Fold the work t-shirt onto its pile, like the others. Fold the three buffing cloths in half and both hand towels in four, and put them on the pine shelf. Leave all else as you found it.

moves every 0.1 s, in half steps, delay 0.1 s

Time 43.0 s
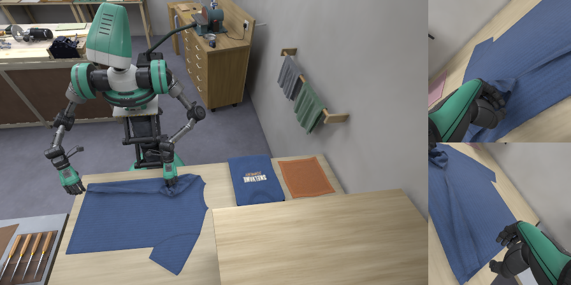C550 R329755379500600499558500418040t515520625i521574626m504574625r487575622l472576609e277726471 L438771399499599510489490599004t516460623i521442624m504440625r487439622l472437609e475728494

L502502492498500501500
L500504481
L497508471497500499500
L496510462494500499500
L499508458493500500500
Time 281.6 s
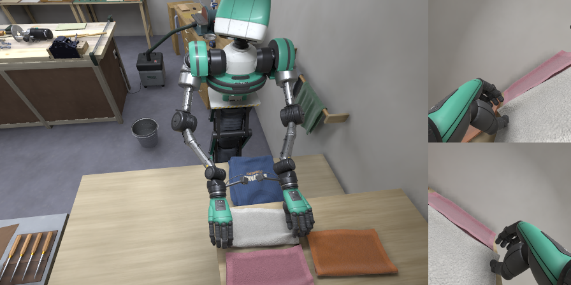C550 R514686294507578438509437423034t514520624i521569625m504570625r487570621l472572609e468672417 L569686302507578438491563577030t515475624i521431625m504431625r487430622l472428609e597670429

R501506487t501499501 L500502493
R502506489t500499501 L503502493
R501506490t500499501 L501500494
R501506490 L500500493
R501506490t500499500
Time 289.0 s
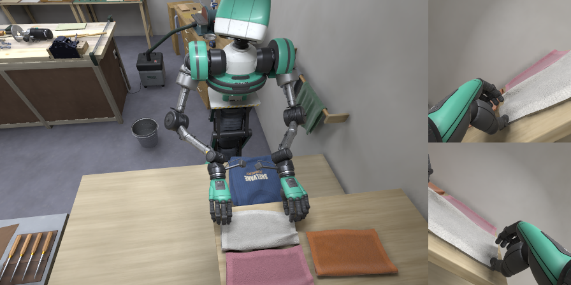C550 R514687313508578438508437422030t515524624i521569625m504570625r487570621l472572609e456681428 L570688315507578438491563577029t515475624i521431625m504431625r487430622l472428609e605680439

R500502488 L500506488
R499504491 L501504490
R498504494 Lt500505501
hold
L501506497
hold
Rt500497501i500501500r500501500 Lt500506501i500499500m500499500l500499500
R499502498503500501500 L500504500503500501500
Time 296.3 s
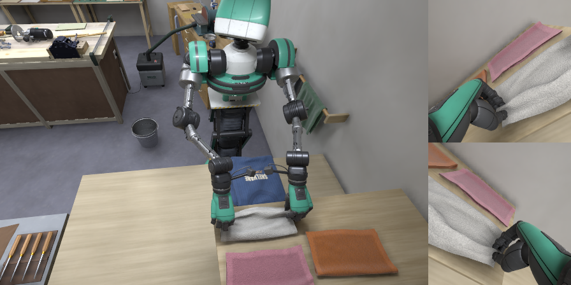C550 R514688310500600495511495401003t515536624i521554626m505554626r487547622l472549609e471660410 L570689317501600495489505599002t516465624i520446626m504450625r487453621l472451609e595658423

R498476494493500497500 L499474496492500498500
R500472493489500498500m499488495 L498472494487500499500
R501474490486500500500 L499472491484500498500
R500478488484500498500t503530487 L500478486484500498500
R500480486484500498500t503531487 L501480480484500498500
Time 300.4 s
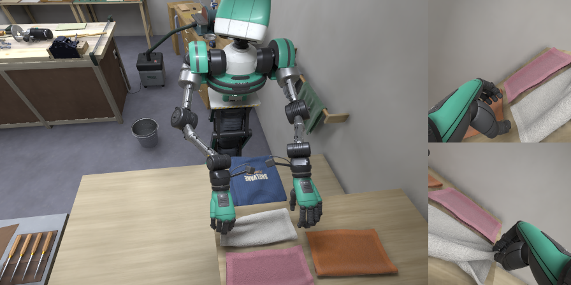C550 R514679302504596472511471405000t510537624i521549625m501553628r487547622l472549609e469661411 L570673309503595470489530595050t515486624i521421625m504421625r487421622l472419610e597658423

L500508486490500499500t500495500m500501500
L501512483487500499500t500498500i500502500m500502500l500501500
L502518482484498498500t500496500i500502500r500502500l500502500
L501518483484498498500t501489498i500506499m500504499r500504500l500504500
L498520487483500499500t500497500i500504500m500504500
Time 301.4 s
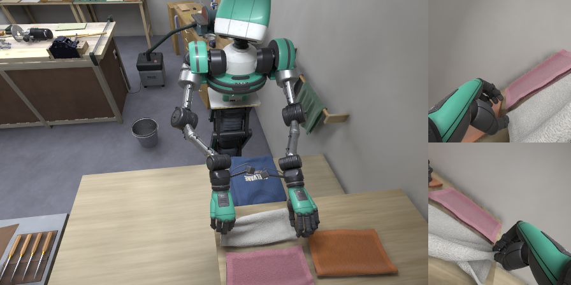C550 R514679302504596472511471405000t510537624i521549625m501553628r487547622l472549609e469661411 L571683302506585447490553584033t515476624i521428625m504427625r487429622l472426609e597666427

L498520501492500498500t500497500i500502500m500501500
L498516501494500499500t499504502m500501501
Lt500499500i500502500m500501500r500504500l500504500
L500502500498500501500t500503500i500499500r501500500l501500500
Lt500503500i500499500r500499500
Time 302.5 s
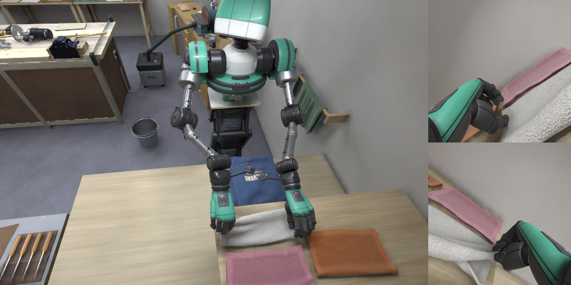C550 R514679302503596471511471405000t510537624i521549625m501553628r487547622l472549609e469661411 L571687302506581442490558581029t515475624i521431625m504430625r487430622l473428610e597670429

R500498493493500500500 L502500492
R502500492490500499500 L502502489497500499500
R502500492490500499500 L501502487
R501498490490500499500 L501500487497500499500
R502498489489500498500 L502500489t500501501
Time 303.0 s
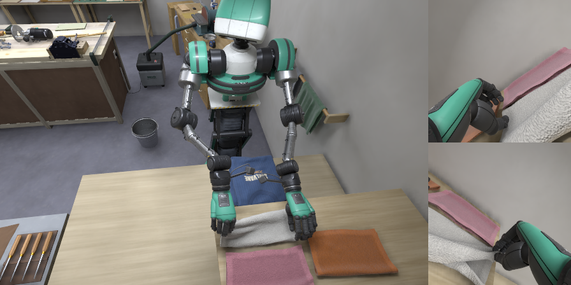C550 R515678300504593465511464407000t510537624i521550625m501553628r487547622l472549609e469662411 L571687300507580441490559580031t515476624i521431625m504430625r487430622l473428610e595668428

R501500490490500499500 L502502489497500499500
R502498492490500499500 L502502489
R501498494493500500500 L502500492t500501500
R501500497 L502500496499500498500
hold
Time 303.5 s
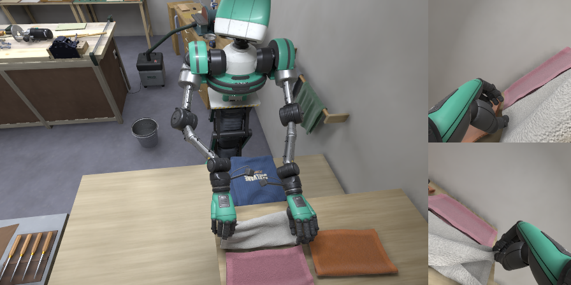C550 R515678297505590457511456411000t510537624i521550625m501553628r487547622l472549609e469664412 L571687297507579440491561579030t515476625i521431625m504430625r487430622l473428610e593666426

hold
hold
R500496500 L500488500t500502500l500499500
R499492503497500499500 L501474502t500504500i500498500m500498500r500498500l500497500
R497482507496500498500 L503458508498502501500t500504500e524498501
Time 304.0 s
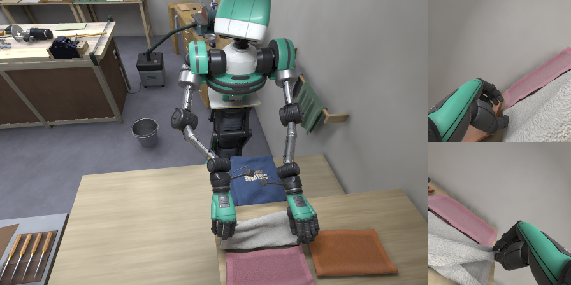C550 R515677297505590456511456411000t510537624i521550625m501553628r487547622l472549609e469664412 L571685297508579440491561579031t515477625i521431625m504430625r487430622l473428610e593666426

R496474512496500498500 L505448518i500497500m500497500r500497500
R498464518494500499500 L510450529503500501500t500502500i500497500m500497500r500497500l500497500
R496458524494500499500 L515458541506500501500i500497500m500497500r500497500
R496456527494500499500 L519466547t500503500i500496500m500496500r500497500l500496500
R496458527496500501500 L520472549503500501500t500502500i500498500m500498500l500498500
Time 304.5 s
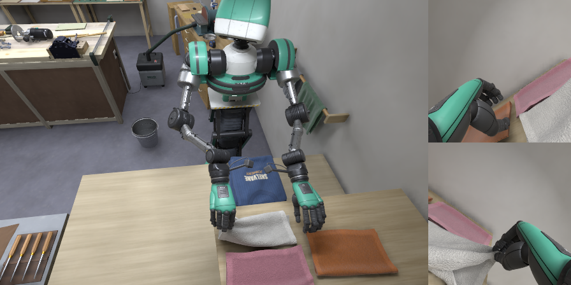C550 R514669301506588452510452413000t510537624i521550625m501553628r487547622l472549609e465665413 L574673304507580441491560580040t515481625i521426625m504426625r487425622l473423610e602667428

R495460529496500501500 L521480551506500501500t500504500i500497500m500497500r500496500l500497500
R494462530496500501500e474500508 L522484552t500502500r500497500
R493466533494500499500 L522488555504500499500t500503500i500496500m500496500r500496500l500496500
R491468537493500500500 L522490555504500499500i500498500m500498500r500498500l500498500
R486472545493500500500 L522492555506500501500t500503500i500497500m500498500r500498500l500498500
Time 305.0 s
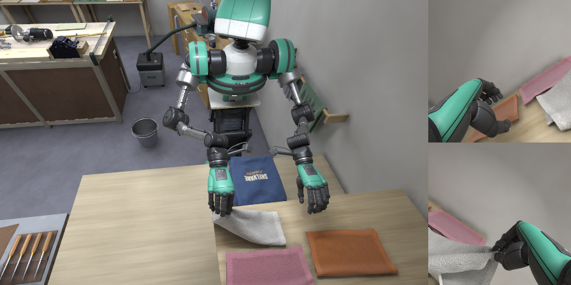C550 R513658310506585447510447416000t510538624i521550625m501553628r487547622l472549609e459666415 L580669319506582443491557582048t515485625i521421625m504421625r487420622l473418610e612673436

R484474549494500499500 L522496555506500501500m500498500l500498500e541508530
R480478549494500499500 L522496555504500499500t500502500i500498500r500498500
R478480550493500500500 L521496553504500499500t500502500i500498500m500498500l500498500
R475486553493500500500 L518498553506500501500
R472490552494500499500 L515500552506500501500
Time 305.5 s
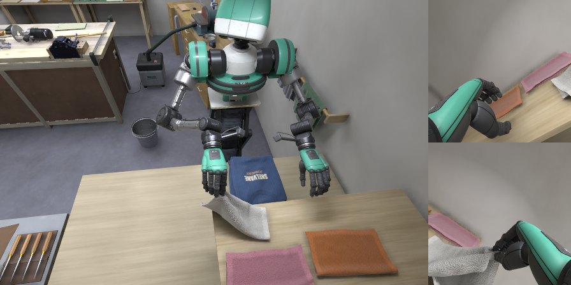C550 R507652323507581442509441420000t510538624i521550625m501553628r487547622l472549609e450670422 L585667334506584446491554584054t515488625i521418625m504418625r487418622l472415610e622676444

R469496551 L510504551506500501500
R465502549 L506508549507500500500
R464510543504500499500e452498536 L505514544510500501500
R461518540506500501500 L503522541510500501500
R460522538506500501500 L501526538508500502500
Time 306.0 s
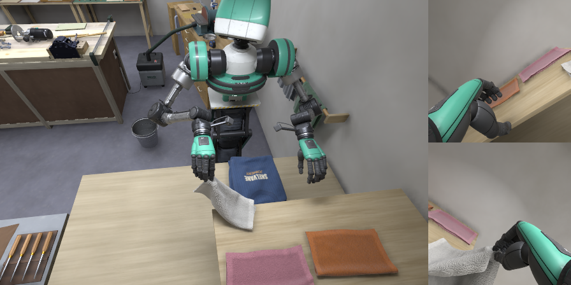C550 R498653336507581441509441420000t511538624i521550625m501553628r487547622l472549609e438672431 L588670347505587452490549587055t515488625i521418625m504418625r487418622l472415610e629678452

R463526534 L501528535507500500500
R469522525503500501500 L500522526506500501500
R478516517 L499516517506500501500
R488508508503500501500 L498510508
hold
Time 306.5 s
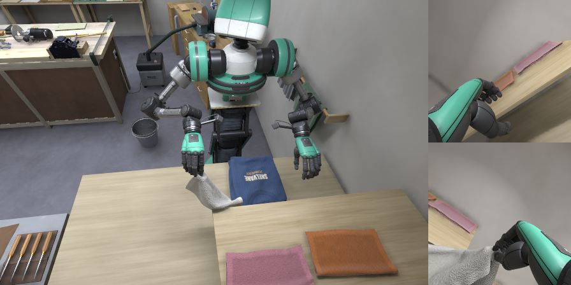C550 R489658343507582443509443418000t511538624i521550625m501553628r487547622l472549609e428672441 L587676355504590456490544589055t515488625i521418625m504418625r487418622l472415610e631680458

hold
R500500500
hold
hold
hold
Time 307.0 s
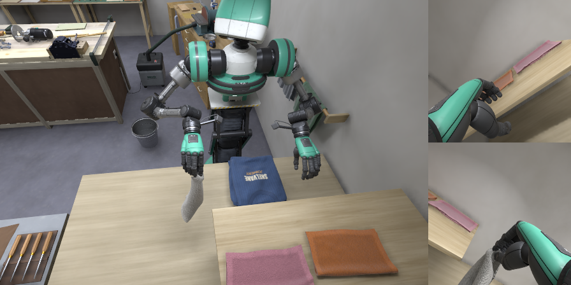C550 R489659343506582444509443418000t511538624i521550625m501553628r487547622l472549609e427672442 L587676355504590457490543589055t515488625i521418625m504418625r487418622l472415610e631680458

hold
hold
hold
hold
hold
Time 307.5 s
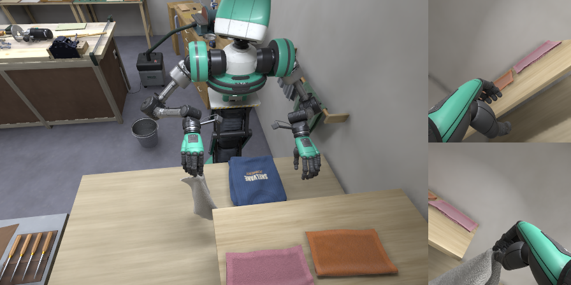C550 R489659343506583444509443418000t511538624i521550625m501553628r487547622l472549609e427672442 L587676355504590457490543589055t515488625i521418625m504418625r487418622l472415610e631680458

hold
hold
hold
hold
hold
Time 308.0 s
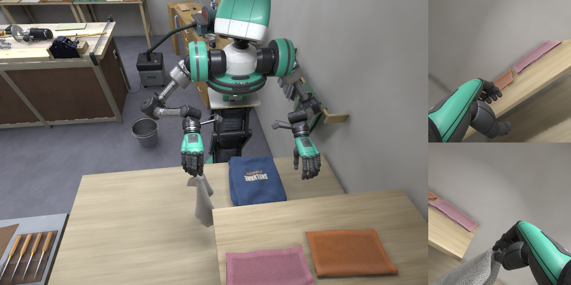C550 R489659343506582444509443418000t511538624i521550625m501553628r487547622l472549609e427672442 L587676355504590457490544589055t515488625i521418625m504418625r487418622l472415610e631680458

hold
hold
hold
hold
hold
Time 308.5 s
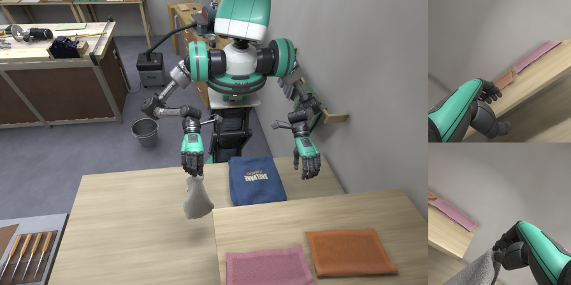C550 R489659343506582444509443418000t511538624i521550625m501553628r487547622l472549609e427672442 L587676355504590457490544589055t515488625i521418625m504418625r487418622l472415610e631680458

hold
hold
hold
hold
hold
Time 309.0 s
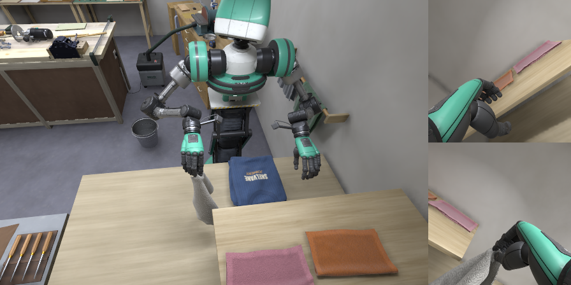C550 R489659343506582444509443418000t511538624i521550625m501553628r487547622l472549609e427672442 L587676355504590457490544589055t515488625i521418625m504418625r487418622l472415610e631680458

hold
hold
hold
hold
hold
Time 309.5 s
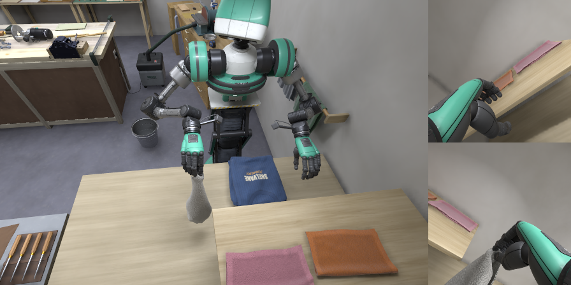C550 R489659343506582444509443418000t511538624i521550625m501553628r487547622l472549609e427672442 L587676355504590457490544589055t515488625i521418625m504418625r487418622l472415610e631680458

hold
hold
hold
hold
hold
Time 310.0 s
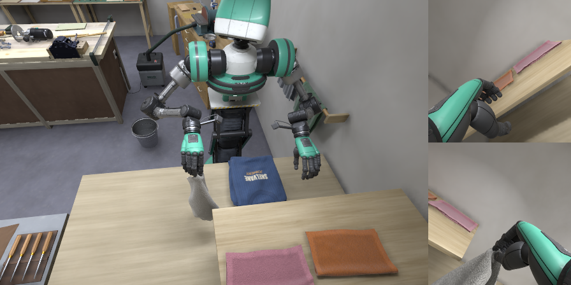C550 R489659343506582444509443418000t511538624i521550625m501553628r487547622l472549609e427672442 L587676355504590457490544589055t515488625i521418625m504418625r487418622l472415610e631680458

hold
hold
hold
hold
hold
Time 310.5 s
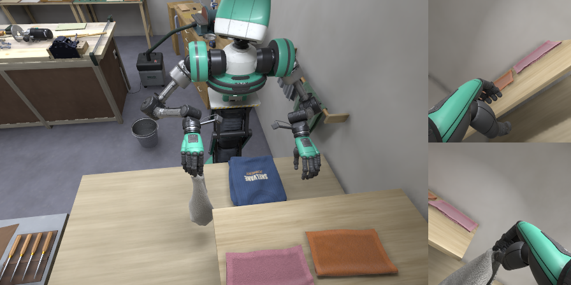C550 R489659343506582444509443418000t511538624i521550625m501553628r487547622l472549609e427672442 L587676355504590457490544589055t515488625i521418625m504418625r487418622l472415610e631680458

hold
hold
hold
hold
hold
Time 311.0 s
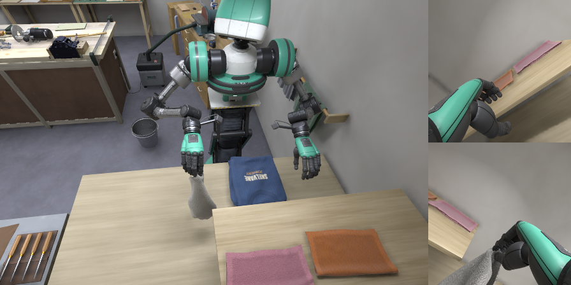C550 R489659343506582444509443418000t511538624i521550625m501553628r487547622l472549609e427672442 L587676355504590457490544589055t515488625i521418625m504418625r487418622l472415610e631680458

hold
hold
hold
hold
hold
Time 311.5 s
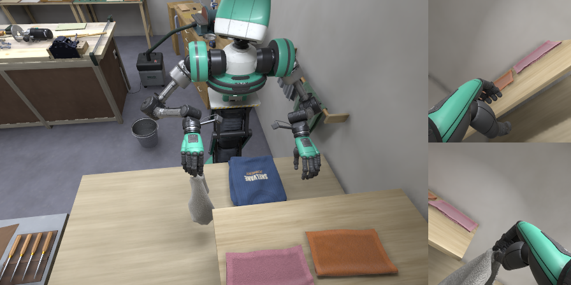C550 R489659343506582444509443418000t511538624i521550625m501553628r487547622l472549609e427672442 L587676355504590457490544589055t515488625i521418625m504418625r487418622l472415610e631680458

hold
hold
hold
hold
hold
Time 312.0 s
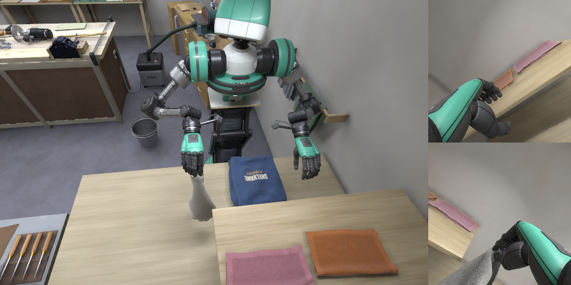C550 R489659343506582444509443418000t511538624i521550625m501553628r487547622l472549609e427672442 L587676355504590457490544589055t515488625i521418625m504418625r487418622l472415610e631680458

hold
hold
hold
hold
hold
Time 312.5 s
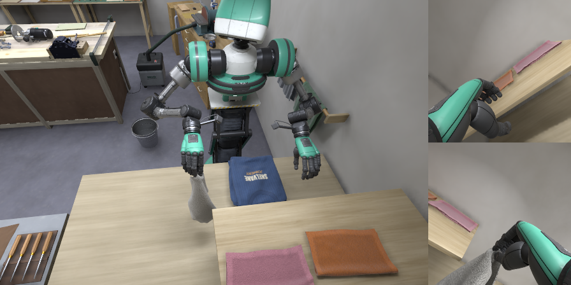C550 R489659343506582444509443418000t511538624i521550625m501553628r487547622l472549609e427672442 L587676355504590457490544589055t515488625i521418625m504418625r487418622l472415610e631680458

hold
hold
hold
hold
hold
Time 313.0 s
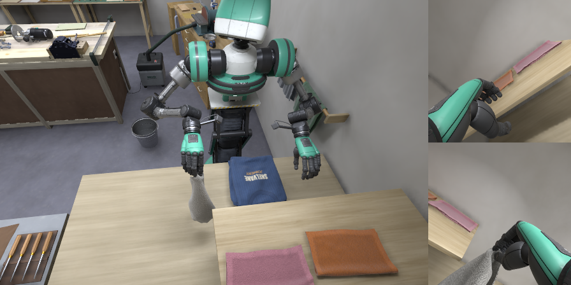C550 R489659343506582444509443418000t511538624i521550625m501553628r487547622l472549609e427672442 L587676355504590457490544589055t515488625i521418625m504418625r487418622l472415610e631680458

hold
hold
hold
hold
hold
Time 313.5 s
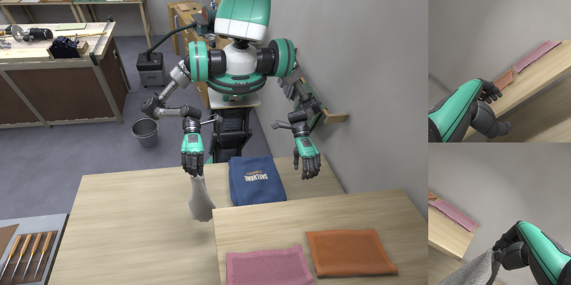C550 R489659343506582444509443418000t511538624i521550625m501553628r487547622l472549609e427672442 L587676355504590457490544589055t515488625i521418625m504418625r487418622l472415610e631680458

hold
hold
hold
L500500500
R500506500e506514501 L500506500e496512501
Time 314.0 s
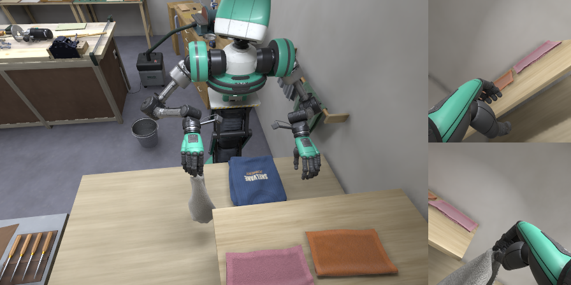C550 R489659343506582444509443418000t511538624i521550625m501553628r487547622l472549609e427672442 L587676355504590457490544589055t515488625i521418625m504418625r487418622l472415610e631680458

R500518500e510534501 L500520500e488532503
R500534500e514552500 L500536500e482552502
R500546500e514562500 L500546500e482562502
R500554500e514566503 L502552499e482564505
R500550500e511560502 L500550500e483560504
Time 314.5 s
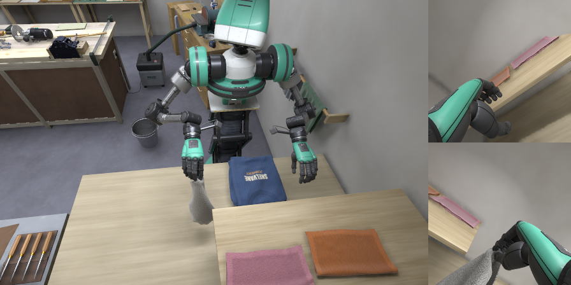C550 R489668343507583444509444418000t511538624i521550625m501553628r487547622l472549609e430681442 L587685355504590457490543590055t515488625i521418625m504418625r487418622l472415610e628690459

R500540500e509552499 L500542500e488554500
R501538502e508550497 L500538500e490550499
R500538500e508550497 L500538500e491550497
R500540500e508550497 L500540500e490552499
R500540500e508550497 L500540500e489552498
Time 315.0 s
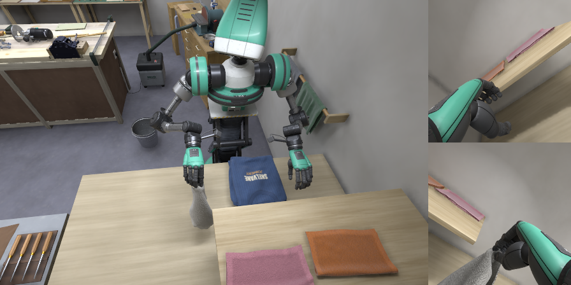C550 R489680343506582444509443418000t511538624i521550625m501553628r487547622l472549609e433697443 L587698355504590457490543589055t515488625i521418625m504418625r487418622l472415610e624705460

R500538500e508550495 L500536500e491550497
R500540500e509552496 L500540500e489552498
R500540500e509554496 L500540500e487554499
R501532502e512552492 L498532501e484552494
R501518502e511544488 L499518503e485544491
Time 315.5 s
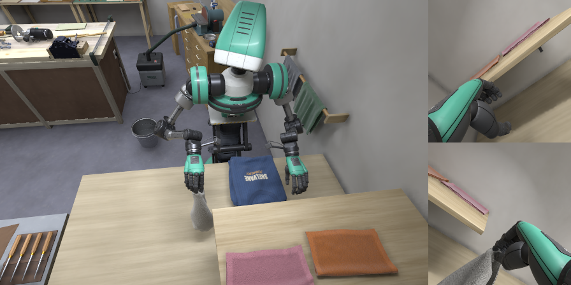C550 R489691343507583444509444418000t511538624i521550625m501553628r487547622l472549609e435711442 L587709354504590457490543590055t515488625i521418625m504418625r487418622l472415610e621720459

Re509524492 Le487524494
hold
hold
R499502503
hold
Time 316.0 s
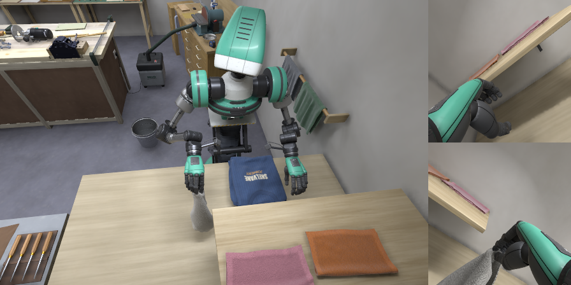C550 R489692343507582444509443418000t511538624i521550625m501553628r487547622l472549609e437717440 L587710355504590457490544589055t515488625i521418625m504418625r487418622l472415610e619726458

R498504501
R498510511503500501500
R494518523508500502500
R484532530514498503500
R474544529516498502500
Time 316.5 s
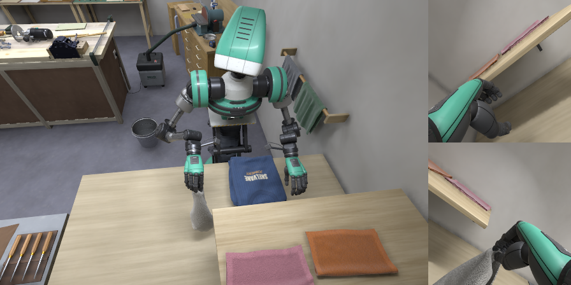C550 R488695346506585447510447416000t511538624i521550625m501553628r487547622l472549609e435717442 L587710355504590457490543589055t515488625i521418625m504418625r487418622l472415610e619726458

R468554516514500500500 L500500500
R463558502511500502500
R460558493508500502500
R456554491507500500500
R454554492507500500500
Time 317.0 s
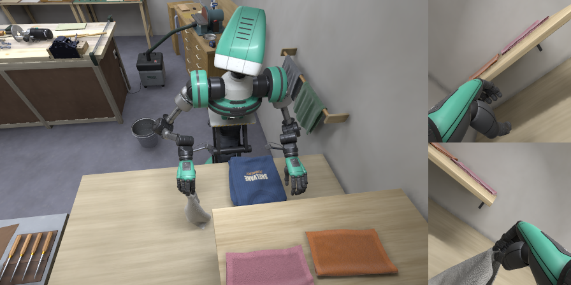C550 R478710349505590457511456411000t511538624i521550625m501553628r487547622l472549609e430717452 L587710355504590457490543589055t515488625i521418625m504418625r487418622l472415610e619726458

R451552491506500501500
R453552490506500501500
R453552490506500501500
R453552490
R455554489503500501500
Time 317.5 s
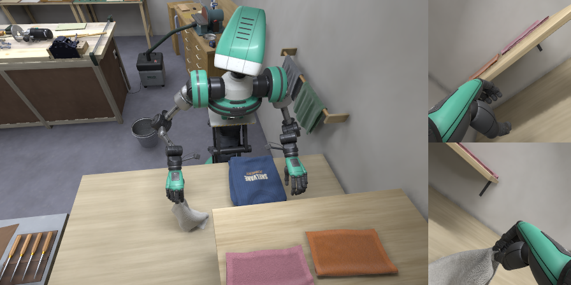C550 R465725346505592462511461408000t511538624i521550625m501553628r487547622l472549609e427716459 L587710355504590457490543589055t515488625i521418625m504418625r487418622l472415610e619726458

R456554488
R457554485503500501500
R457554485
R456552484503502501500
R455552482
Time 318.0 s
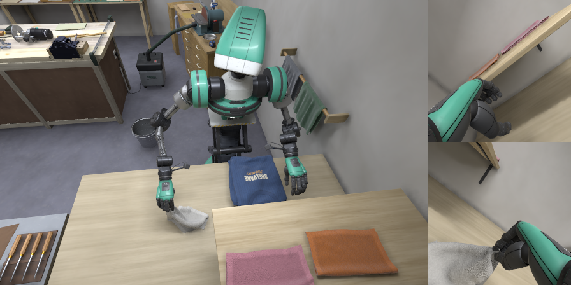C550 R453740342505593464511463408000t511538624i521550625m501553628r487547622l472549609e425716463 L587710355504590457490543589055t515488625i521418625m504418625r487418622l472415610e619726458

R454550480501500502500
R452550481503500501500
R452548481503500501500
R451544480
R448542479503500501500
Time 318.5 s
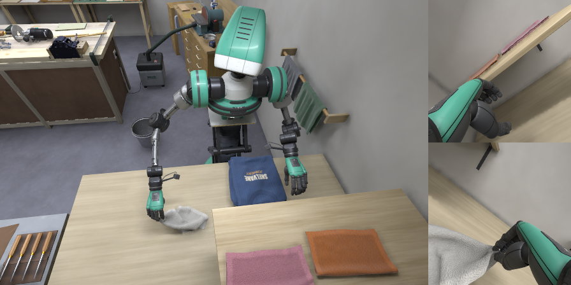C550 R440754337504594466511466407000t511538624i521550625m501553628r487547622l472549609e424714460 L587710355504590457490543589055t515488625i521418625m504418625r487418622l472415610e619726458

R445542478
R445540478503500501500
R444538477503500501500
R443534475503502501500
R443534475503502501500
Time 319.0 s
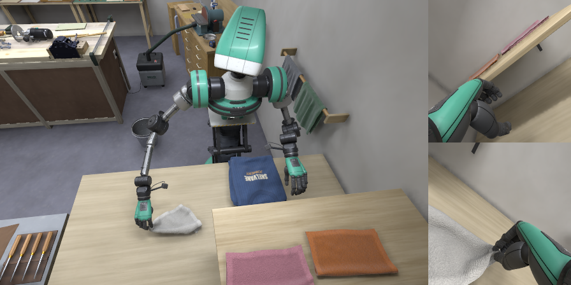C550 R425765330504595469511468406000t511538624i521550625m501553628r487547622l472549609e424710451 L587710355504590457490543589055t515488625i521418625m504418625r487418622l472415610e619726458

R445532474503500501500
R455524479
R467516486501500502500
R481510493
hold
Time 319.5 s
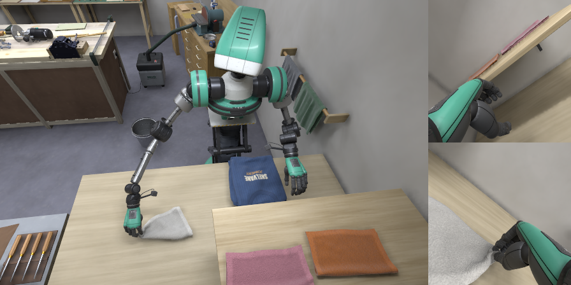C550 R413772325504595471511470405000t511538624i521550625m501553628r487547622l472549609e431710439 L587710355504590457490543589055t515488625i521418625m504418625r487418622l472415610e619726458

hold
hold
hold
hold
R503500501 B500499500
hold
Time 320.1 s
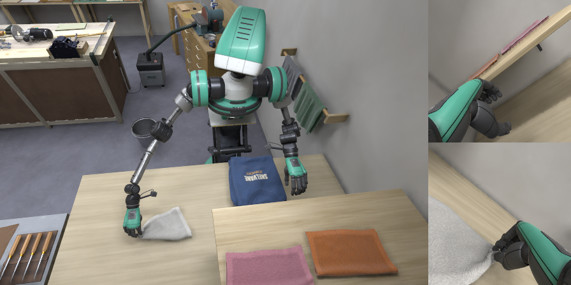C550 R413772324503595470511470405000t511538624i521550625m501553628r487547622l472549609e432710438 L587710355504590457490543589055t515488625i521418625m504418625r487418622l472415610e619726458

R503498501 B500498500
R506498501 B500497500
R507500500 B500497500
R507502500 B500497500
R510500501 B500496500
